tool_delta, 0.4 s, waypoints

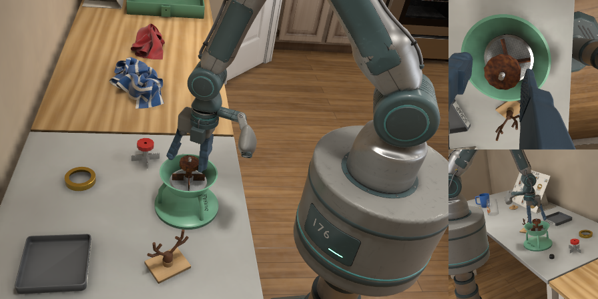R 14 759 912, 0 100 0, 94 0 -35, 69. Base. Camera 920, 6 61 79, 100 -10 0

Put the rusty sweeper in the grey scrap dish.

R500496516501500500488
